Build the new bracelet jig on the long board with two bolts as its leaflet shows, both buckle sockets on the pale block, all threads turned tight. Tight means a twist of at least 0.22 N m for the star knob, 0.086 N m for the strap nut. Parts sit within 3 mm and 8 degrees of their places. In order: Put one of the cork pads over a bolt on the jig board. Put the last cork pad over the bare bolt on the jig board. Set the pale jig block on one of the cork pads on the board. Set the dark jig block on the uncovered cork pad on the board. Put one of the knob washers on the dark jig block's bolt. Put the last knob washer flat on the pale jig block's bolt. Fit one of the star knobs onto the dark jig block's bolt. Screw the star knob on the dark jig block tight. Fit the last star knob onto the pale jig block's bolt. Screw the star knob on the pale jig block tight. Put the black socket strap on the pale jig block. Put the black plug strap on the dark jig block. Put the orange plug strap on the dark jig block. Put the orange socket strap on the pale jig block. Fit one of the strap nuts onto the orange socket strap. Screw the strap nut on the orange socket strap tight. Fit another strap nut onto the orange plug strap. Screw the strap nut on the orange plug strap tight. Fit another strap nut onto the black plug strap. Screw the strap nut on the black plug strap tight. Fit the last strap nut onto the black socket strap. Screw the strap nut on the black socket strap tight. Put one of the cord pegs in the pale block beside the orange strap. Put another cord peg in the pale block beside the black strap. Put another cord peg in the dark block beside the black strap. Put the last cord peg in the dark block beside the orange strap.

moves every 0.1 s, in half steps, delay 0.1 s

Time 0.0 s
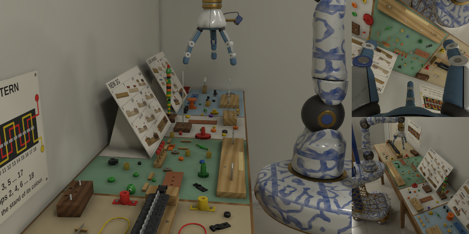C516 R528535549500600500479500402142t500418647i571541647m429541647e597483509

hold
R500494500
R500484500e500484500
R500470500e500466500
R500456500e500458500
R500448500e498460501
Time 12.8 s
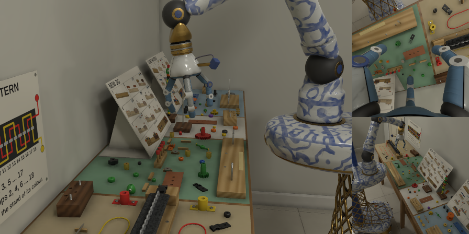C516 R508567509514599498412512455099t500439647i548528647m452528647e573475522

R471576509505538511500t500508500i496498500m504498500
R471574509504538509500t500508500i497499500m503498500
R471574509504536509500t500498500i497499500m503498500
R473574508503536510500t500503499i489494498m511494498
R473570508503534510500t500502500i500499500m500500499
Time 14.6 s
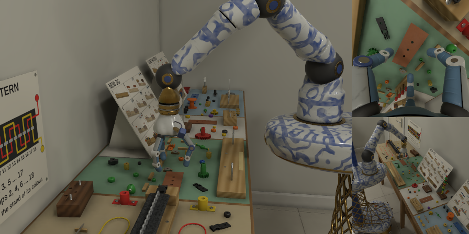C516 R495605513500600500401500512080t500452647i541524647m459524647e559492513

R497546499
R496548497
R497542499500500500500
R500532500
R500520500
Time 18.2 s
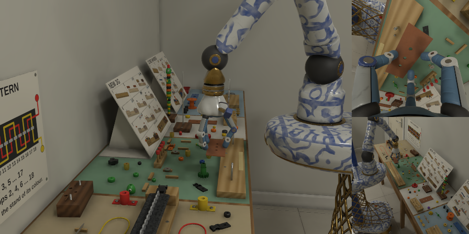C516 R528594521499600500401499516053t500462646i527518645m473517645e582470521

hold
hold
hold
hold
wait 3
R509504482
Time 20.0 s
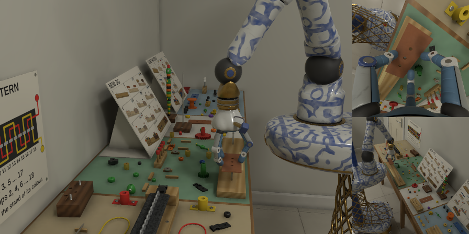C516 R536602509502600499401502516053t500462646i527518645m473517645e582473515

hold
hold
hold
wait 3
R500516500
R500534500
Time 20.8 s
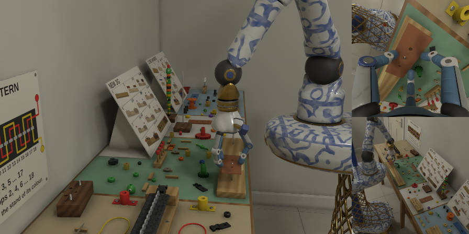C516 R536604509502600499401502516053t500462646i527518645m473517645e581474514

R500540500
R500538500
R500532500500500500500
R500524500
R500518500
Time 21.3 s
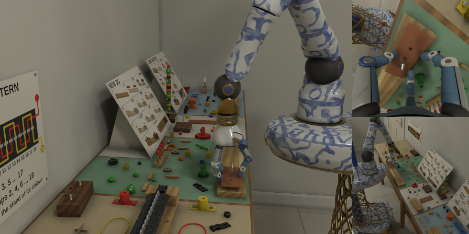C516 R536613509502600499401502516053t500462646i527518645m473517645e574479512

R500512500
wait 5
Rt500504499i500498500m500498500
Rt500501500i504500501m496500501
Rt500497500i508503501m491503501
Rt500495501i510504502m490504502
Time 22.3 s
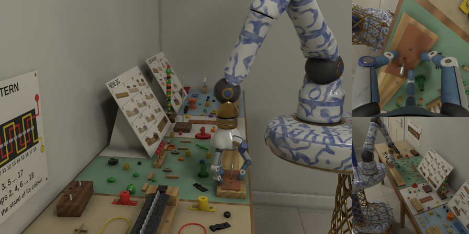C516 R536615509502600499401502516054t500462646i528518645m472518645e573480512

Rt500494501i508504501m491504501
Rt500494501
Rt500495501m494503501
Ri502501500
R501504502t500497501
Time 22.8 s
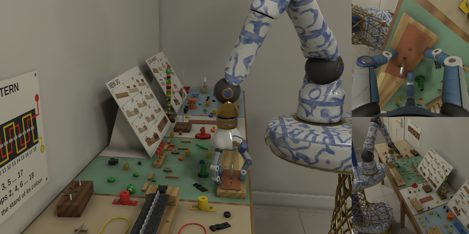C516 R536615509502600499401502516070t500456647i537522647m464521646e573480512

R501504502i502500500m495502501
hold
Rt500501499m495503501
Rm494503501
R501494502t500496499i506503500m489506501
R501478502i507503500m488506501
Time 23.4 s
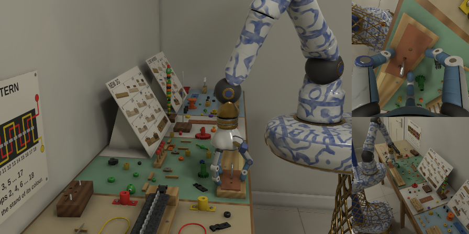C516 R536614509502600499401502516076t500454646i539522647m460523647e573480512

R501456502t500497500i504502500m495502500
R501436502i500501500m502499499
R498434523500486500500t500501500i498500500m504498499
R496448562500464500500e522466547
R497470595500448500500m502499500
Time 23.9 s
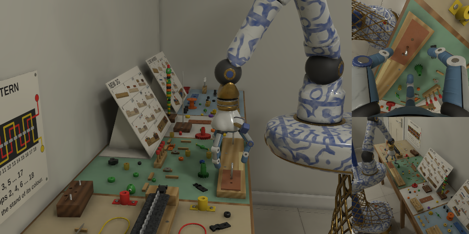C516 R536600515501600499400502503082t500452646i542525647m457524646e582471520

R496492608500440500500
R494502614500438500500
R495506615500436500500
R495506615501436502500
R495506615501436502500
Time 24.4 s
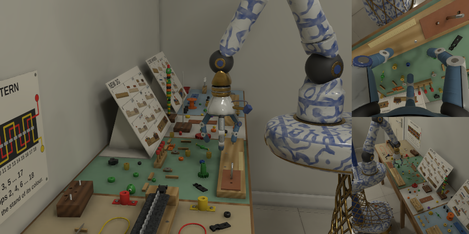C516 R535599546501600498416500446081t500452646i542525647m458524646e577468539

R497504614503436501500
R497504614503438501500
R494506614500438500500e483510561
R493506616500436500500
R495506615501436502500
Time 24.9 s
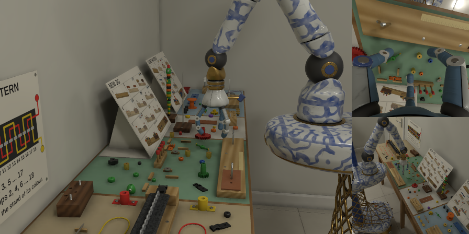C516 R534601578502600498462499407081t500452646i542525647m458524646e572470558

R497504614502440504500
R496504613503452501500
R494504614503472501500
R495506615501488502500
R495506615501500502500
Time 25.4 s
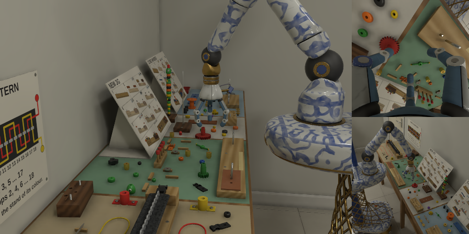C516 R533602611501600499499499400081t500452646i542525647m458524646e571476578

R494506614503508501500e487534551
R494506612503510501500e486538549
R494506614503508501500e491542555
R497506614501508502500e494546558
R495506615501510502500
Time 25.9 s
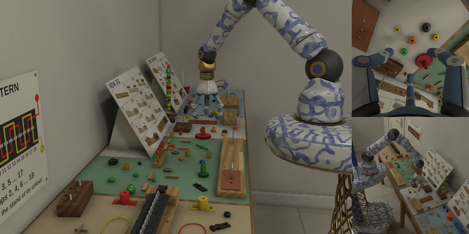C516 R532604642501600499492499400080t500452646i542525647m458524646e568488594

R495506615503510501500
R495506606503508501500
R496508588503506501500
R496514562
R498522528501502502500
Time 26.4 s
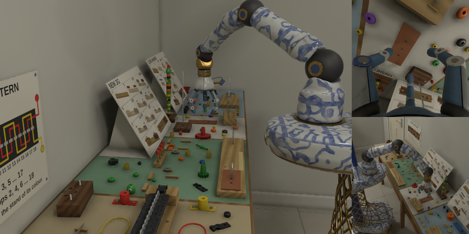C516 R531606668501600499485499401080t500452646i542525647m458524646e568504608

R498520505
R498510501
R499502498
hold
hold
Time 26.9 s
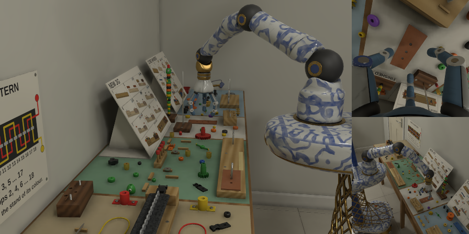C516 R531609669500600499485499401080t500452646i542525647m458524646e568506609

R500500500
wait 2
R498522501
R496542502503500501500
R495542503
R496534500
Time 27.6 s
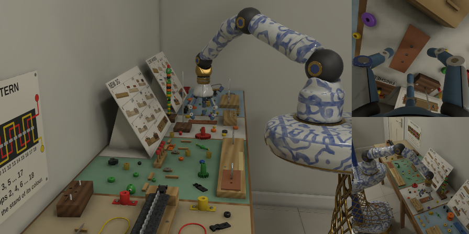C516 R530616669500600500485500401080t500452646i542525647m458524646e566510611

R498526501
R500520500
R500510500
hold
hold
hold
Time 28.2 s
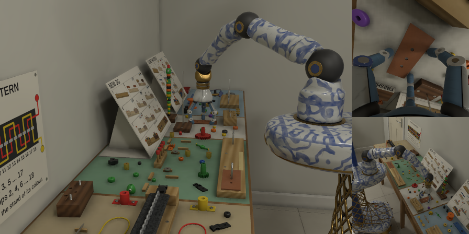C516 R530620670500600500485500401081t500452646i542525646m458524646e566512612

Ri500499501
hold
hold
R500504500
R500502500m500500501
Ri500499501
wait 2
Rt500506500i495497500m505497500
Rt500511501i490494500m510494500
Rt500512501m511494500
Rt500510500i490494500m510494500
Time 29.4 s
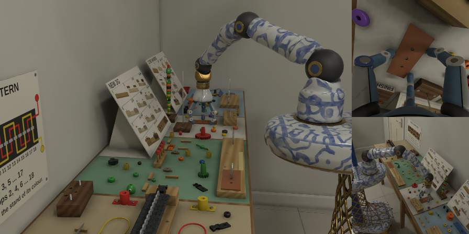C516 R530619670500600500485500401069t500459647i538522647m463521647e566512611

Rt500499499i495497499m505496499
Ri496496499m500499499
Ri496496499m499499499
hold
hold
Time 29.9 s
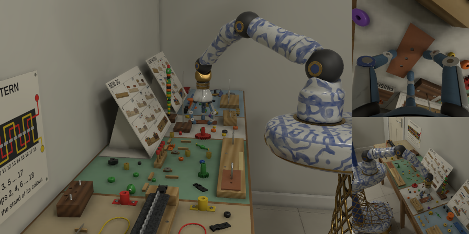C516 R530619669500600501485501401063t500459646i532520646m467520646e566512611

Ri497497500
Ri500498500
Rt500504500i496496499m504497499
Rt500507499i492494498m509494498
Rt500508499i490493498m510493498
Ri491493498
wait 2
R500486500
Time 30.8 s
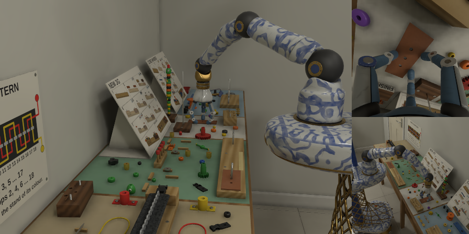C516 R530619669500600501485501401052t500462646i527518646m474517645e566512611

R500468500
R501442497498502501500
R505428487500508500500
R509438449499532498500e497432453
R513454412497556499500e491422431
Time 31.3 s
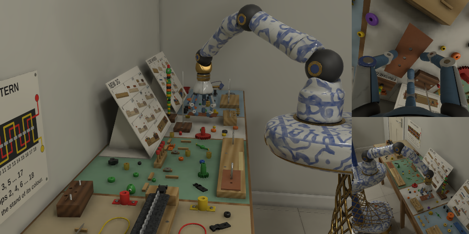C516 R531607667499600501478501402051t500461646i526518646m475516645e567500605

R515470393500566500500
R519478387499570498500
R520480384497572499500
R519482387497572499500
R520482384497572499500
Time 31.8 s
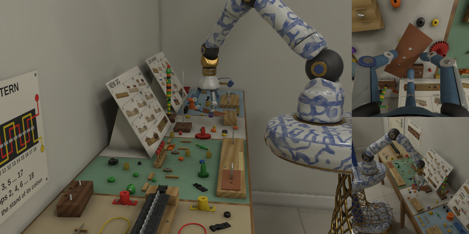C516 R535599637499600501424500435050t500461646i526518646m476516645e568480582

R518482385497570499500
R518480385497572499500
R517482388499572498500e519466414
R515486397499564498500e519474424
R513492416497552499500e520480444
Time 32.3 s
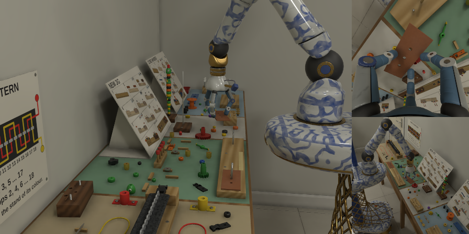C516 R540594606499600502400499497050t500461646i526518646m476515645e573470560

R510506451497530499500
R504518480499512498500
R500516496
hold
hold
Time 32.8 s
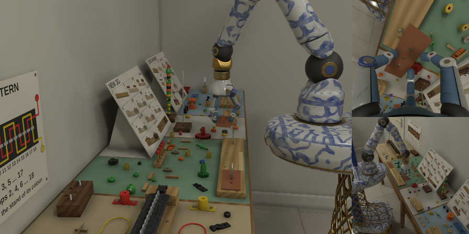C516 R542596597500600501401500517050t500461646i526518646m476516645e573470557

hold
hold
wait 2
R508502485499498498500
R518506469499496498500
R523510460499494498500
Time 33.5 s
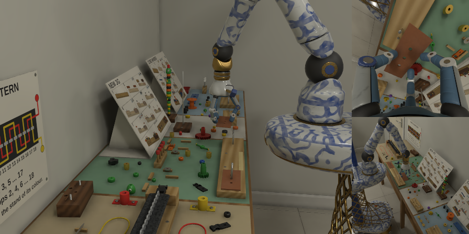C516 R543597594501600500401501515050t500461646i526518646m476516645e574469556

R523510460498494496500
R519510466498496496500
R515510475
R508510485497498499500
R502510495
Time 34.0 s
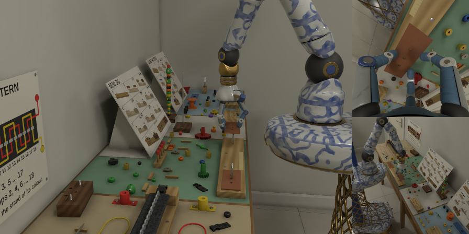C516 R548600585502600500401502512050t500461646i526518646m476516645e575468554

R500512500
R500512500
hold
hold
hold
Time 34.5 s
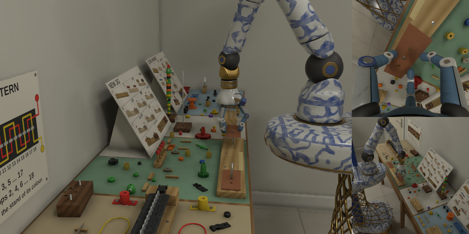C516 R548602585503600499401503511050t500460646i525517646m476515645e573469555

hold
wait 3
R500516500
R500534500
R500542500
R500538500
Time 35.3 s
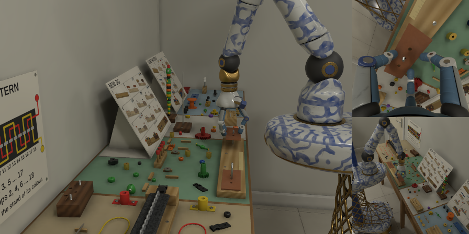C516 R548607585503600499401503511050t500460646i525517645m476515645e568473558

R500530500
R500524500
R500518500
R498512501m501498499
R498506501
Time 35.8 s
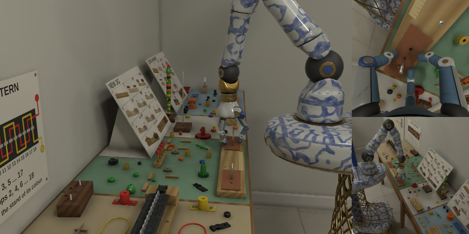C516 R548614585503600499401503511046t500461646i522513644m476515645e564476562

hold
Ri501500500
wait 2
Ri502501501m500499500
Rt500502499i507504502m494502501
Rt500498500i513507503m489505502
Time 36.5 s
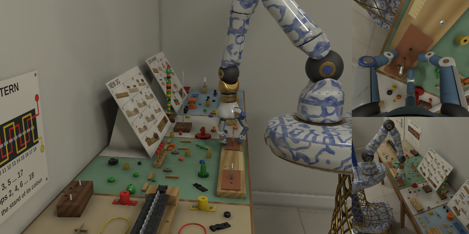C516 R548615585503600499401503511047t500461646i522513643m476515645e564476562

Rt500496500i515508503m487506502
Ri516509504
Rt500496501i516510504
R501504497502500499500i516510504
Ri517511503
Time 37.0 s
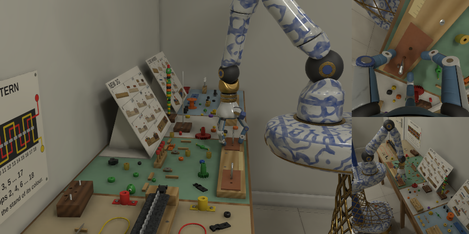C516 R548614585502600499401503511065t500456647i530517644m463521647e564476562

Ri517511503
Rt500501500i517511503
Ri505503501
Rt500502499i499499500
Ri498498500
R500494500t500493499i504502500m492505500
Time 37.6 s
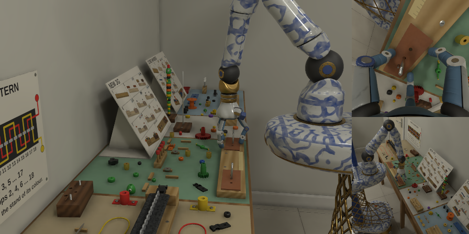C516 R548615585502600499401503511075t500456647i543525647m463521646e564476562

R501480502t500485500i510505500m486509500
R500458500t500487500i507504500m489507500
R501436502t500493500i503501499m494503500
R503434516500516500500t500499500m499500500
R509448542502544499500i499499500
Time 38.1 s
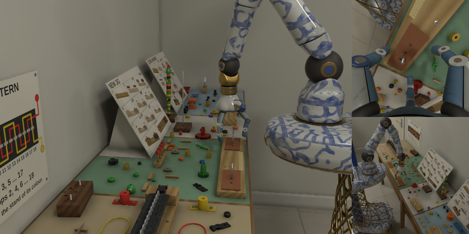C516 R548604586502600499401502513098t500443646i549528647m451528647e573469556

R511466566502564499500
R513488574502574499500e480512509
R514500575502576499500
R515502577502576499500
R515502577502576499500
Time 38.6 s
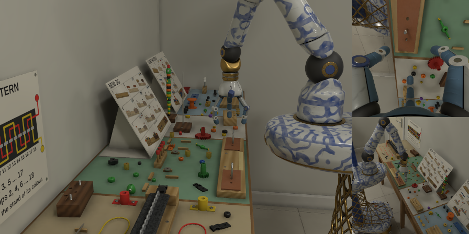C516 R552598604502600499429502570097t500444646i549528647m451528647e569472559

R514502575504574500500
R514502575504574500500
R516502575503576501500
R514502575503576501500
R514502575503574501500e465542532
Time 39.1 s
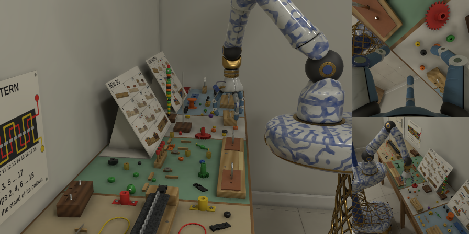C516 R556599625502600499494501600097t500444646i549528647m451528647e561481568

R515502577503574501500
R515502577503576501500
R514502575503576501500
R516502575503574501500
R516504575503574501500
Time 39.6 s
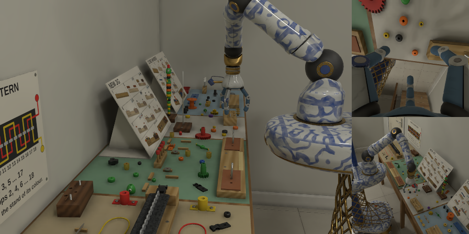C516 R560599647501600499563500578097t500444646i549528647m451528647e553493580

R514504575503576501500
R514502575501576502500
R514502575501574502500e498552552
R513502569503568501500
R511504559502560499500
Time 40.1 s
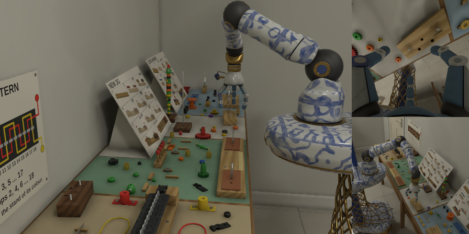C516 R564600667500600499599500517097t500444646i549528647m451528647e553507595

R508510540503542501500
R505520520503520501500
R503518505
R500510500
R499502498501500502500
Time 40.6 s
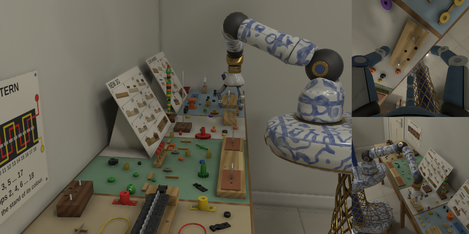C516 R566603675500600500600500490097t500444646i549528647m451528647e554513599

hold
R500498500500500500500
hold
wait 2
R497520499
R496538500
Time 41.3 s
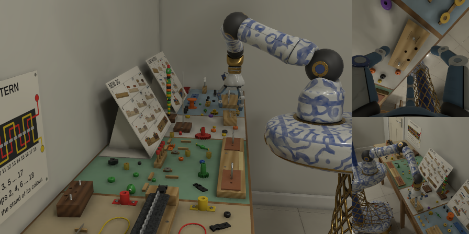C516 R565604675500600500600500490097t500444646i549528647m451528647e553513600

R496536502
R500528500
R500524500
R500522500
R500518500
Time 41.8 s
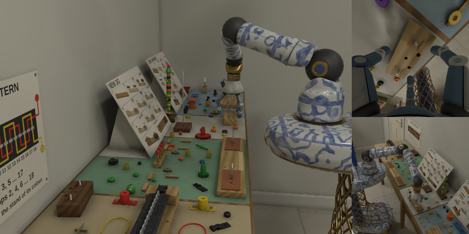C516 R565613675500600500600500490097t500444646i549528647m451528647e553518601

R502516499
R500510500e496512500
hold
hold
hold
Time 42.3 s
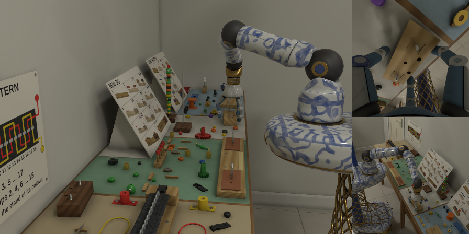C516 R565616675500600500600500490097t500444646i549528647m451528647e552520602

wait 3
Rt500505500i495498500m505498500
Rt500511500i491495500m510495500
Rt500511500i490495500m510494500
Rt500510500i490494500m510494500
Rt500499500i498499500m510494500
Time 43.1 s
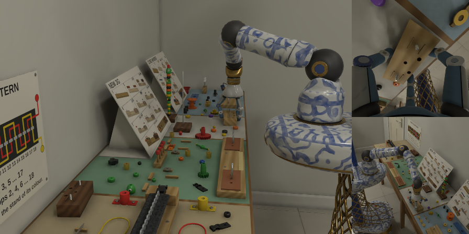C516 R565616675500600500600500490078t500453647i540524647m460524647e552520602

Ri502500500m510493500
Rt500501500i499498500m503497500
Rt500510499i492494499m502497499
Rt500516498i485491497m507494497
Rt500518497i483489496m512491496
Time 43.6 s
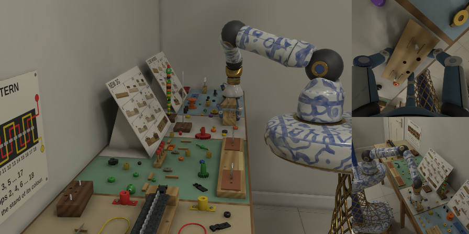C516 R565616675500600500600500490070t500453647i535523647m466522647e552520602

Ri488489496m511489496
Rt500519496i492487497m510487496
Rt500517497i496487498m507487497
Ri496486498m506487497
hold
R500490500t500518497i496486497m504486497
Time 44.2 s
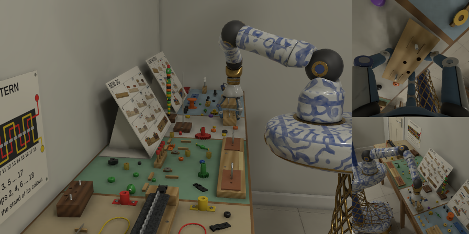C516 R565616675500600500600500490064t500453647i530521646m471521645e552520602

R500476500
R500456500500498500500i497486498m503486498
R499436498500496500500i489491496m510491497
R498434487500480500500
R495450471500452500500
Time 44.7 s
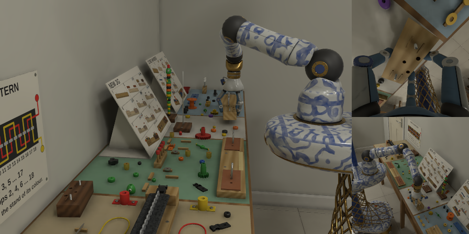C516 R565605675500600500600500494063t500452647i528520645m472521645e553511598

R493468461499432498500i493490498m508489497e497460466
R493480457499426498500i495488498m506489497
R493484457500426500500
R493484457498424501500
R492484455497424499500i496488497m505488497
